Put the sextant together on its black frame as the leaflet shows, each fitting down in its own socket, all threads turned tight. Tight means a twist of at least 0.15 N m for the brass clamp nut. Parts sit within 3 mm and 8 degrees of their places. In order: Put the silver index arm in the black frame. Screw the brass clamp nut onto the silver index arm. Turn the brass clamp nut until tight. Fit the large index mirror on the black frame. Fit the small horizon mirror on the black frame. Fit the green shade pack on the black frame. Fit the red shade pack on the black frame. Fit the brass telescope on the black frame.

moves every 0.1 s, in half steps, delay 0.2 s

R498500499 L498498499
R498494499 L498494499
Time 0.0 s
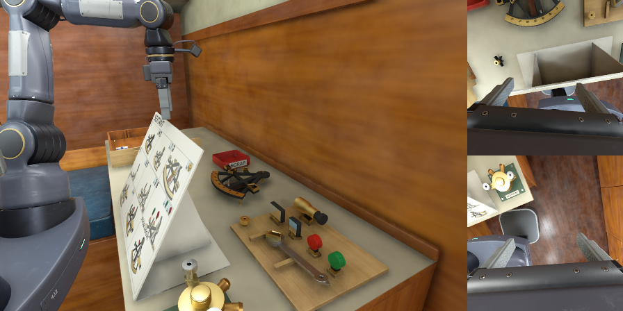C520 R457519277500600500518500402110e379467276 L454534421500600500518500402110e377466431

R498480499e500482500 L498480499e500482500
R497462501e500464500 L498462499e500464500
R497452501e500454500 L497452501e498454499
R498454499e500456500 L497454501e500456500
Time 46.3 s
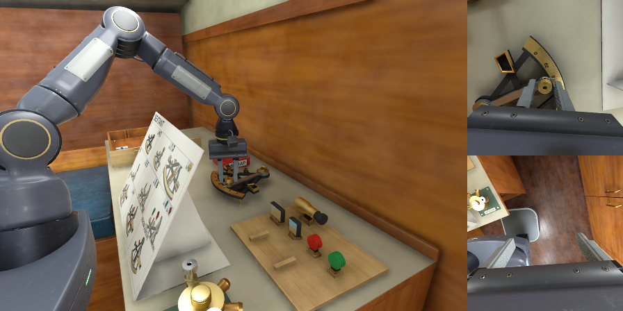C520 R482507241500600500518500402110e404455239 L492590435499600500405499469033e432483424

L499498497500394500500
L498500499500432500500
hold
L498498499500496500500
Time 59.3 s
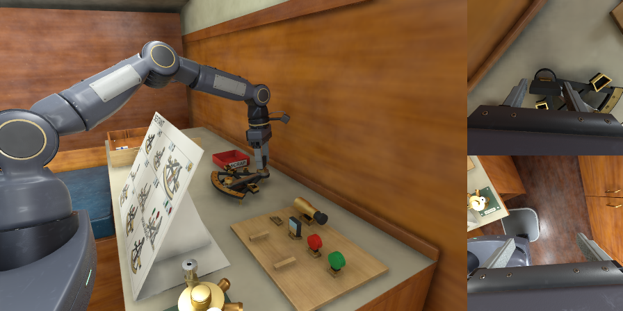C520 R482507241500600500518500402110e404455239 L521586457510599496460500408063e449503426

L501422477500494500500
L508434437501482503500
L511464394501468504500
L513490374503462505500
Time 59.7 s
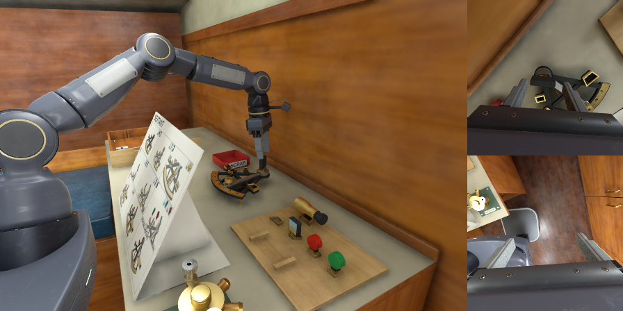C520 R482507241500600500518500402110e404455239 L521575455510599496462500408063e447497424

L514504372501460504500
L514514370501460504500
L512520371500458506500
L513524376498460506500
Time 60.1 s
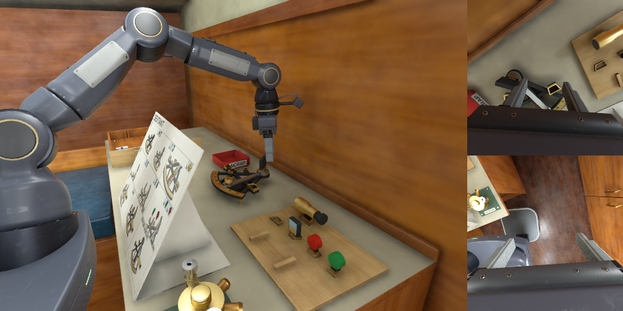C520 R482507241500600500518500402110e404455239 L525571428507600499490500400063e450484411

L513526376499462504500
L511526386499464504500
L510528398499468504500
L508528410499472504500
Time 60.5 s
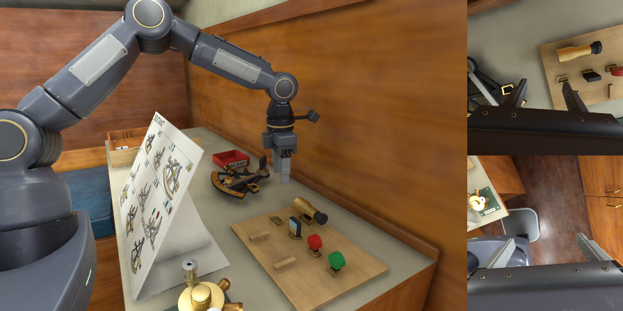C520 R483507241500600500518500402110e404455239 L528576404504600501515500401063e455483401

L507526425499476502500e526514466
L506522441497482501500
L505522453497486501500
L501518471500490500500
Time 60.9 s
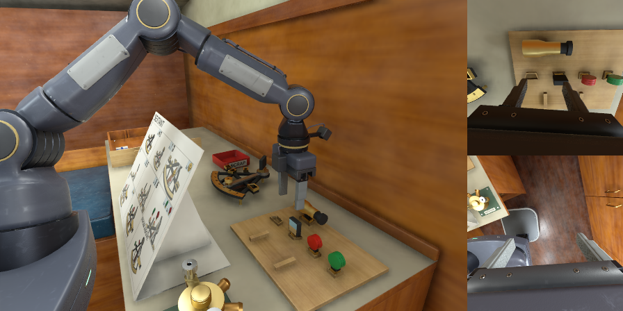C520 R483507241500600500518500402110e404455239 L530582385501600501536501407063e461484392

L499512483500494500500
L498508493
hold
hold
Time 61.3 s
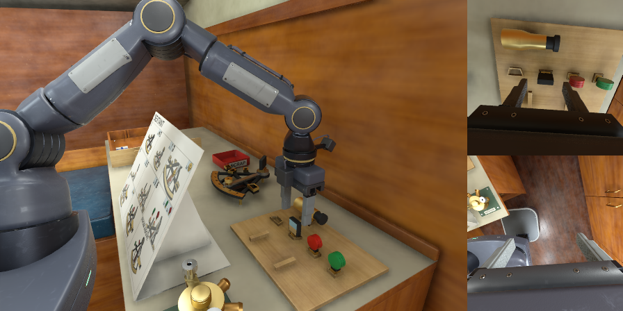C520 R483507241500600500518500402110e404455239 L531586378500600500543500410063e465487388

hold
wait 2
L499498504
hold
hold
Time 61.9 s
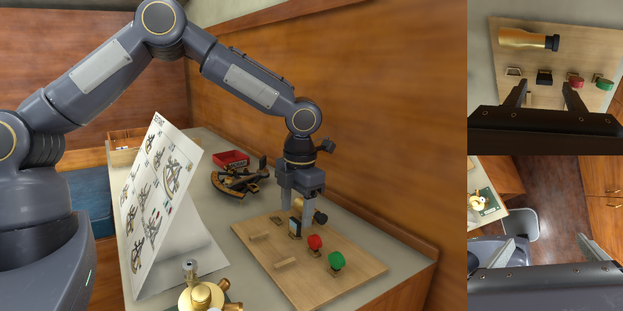C520 R483507241500600500518500402110e404455239 L531587378500600500543500410063e465487388

hold
L498510499500500500484
L498522499
L497530501
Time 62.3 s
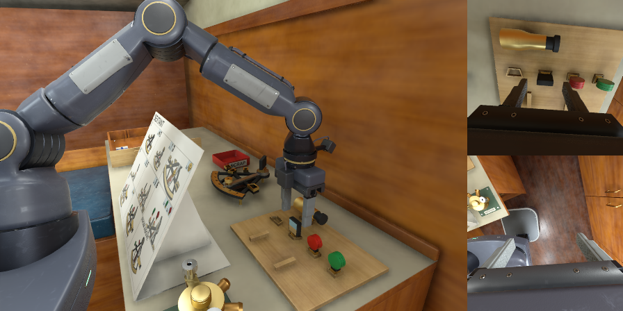C520 R483507241500600500518500402110e404455239 L531587378500600500543500410063e465487388

L497530501500502500500
L497524501
L497514501
L497506501
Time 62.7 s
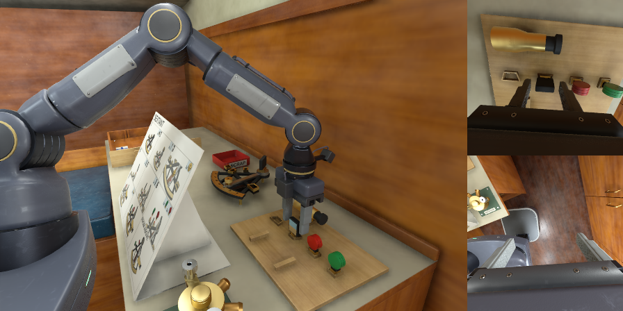C520 R483507241500600500518500402110e404455239 L531593378500600500542500409047e467490388

hold
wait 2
L498500499500500500460
L498500499500500500460
L498498499500500500460
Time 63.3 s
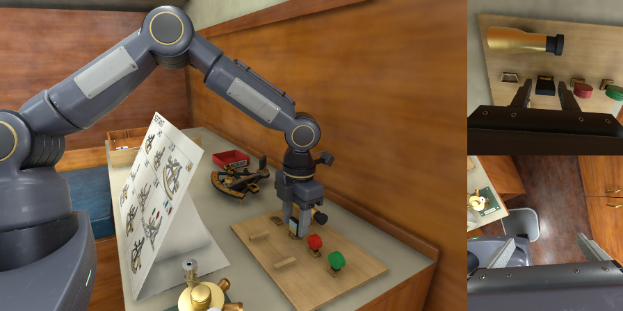C520 R483507241500600500518500402110e404455239 L531594378500600500542500409047e467491388

hold
hold
L497498501501500498468
hold
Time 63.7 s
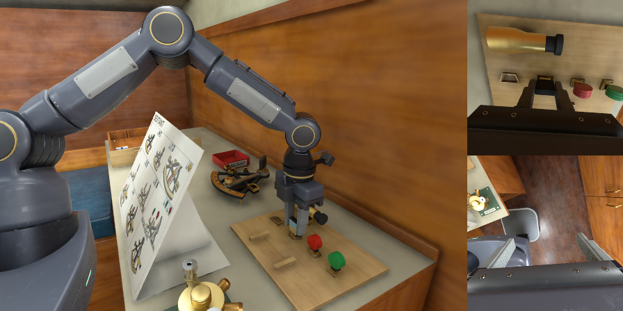C520 R483507241500600500518500402110e404455239 L531594378500600500542500409031e467491388

hold
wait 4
L498484499
L496468505498496499500
L486452529498482499500
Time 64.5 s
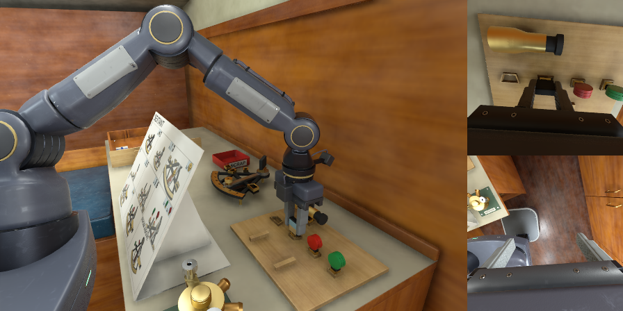C520 R483507241500600500518500402110e404455239 L531594378500600501542500409031e467490388

L473446558499462502500
L461452590500440500500
L450464610500426500500
L447478619500422500500
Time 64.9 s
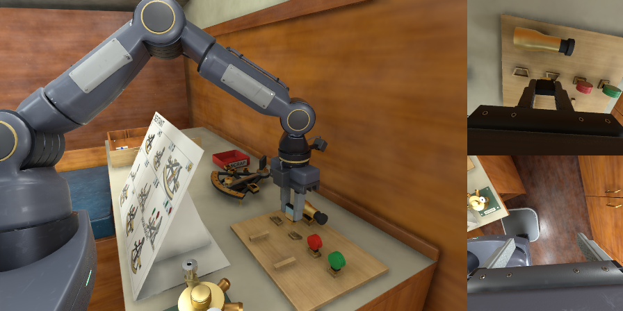C520 R483507241500600500518500402110e404455239 L527585386500600500559500419031e460482392

L446484621500420500500
L446492623500418500500
L446494621500418500500
L446498621502420501500
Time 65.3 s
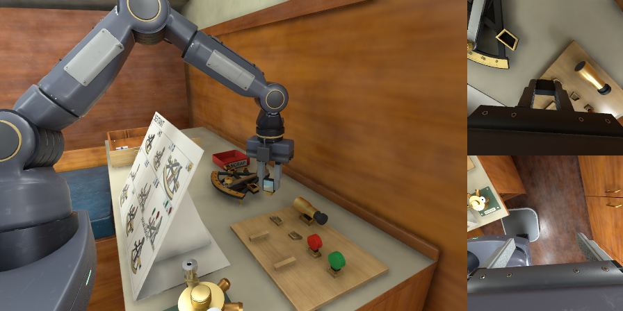C520 R483507241500600500518500402110e404455239 L516580412500600500594500465031e451478400

L446500623502420501500
L449504612500426500500
L453506600500432500500
L459508590500438500500
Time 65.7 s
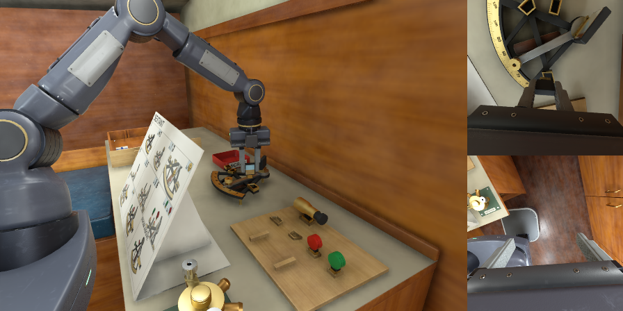C520 R482507241500600500518500402110e404455239 L507580434500600500599500517031e448478405

L465508575500448500500e496522532
L472510560502458501500
L478510550502468501500
L486512531500480500500
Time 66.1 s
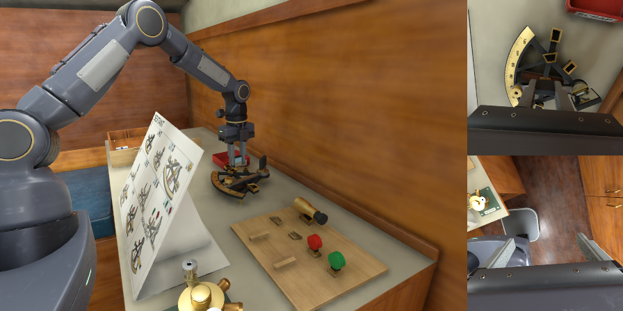C520 R483507241500600500518500402110e404455239 L498582454500600500581500558031e447482411

L490510518501488498500
hold
L497500501500498500500
hold
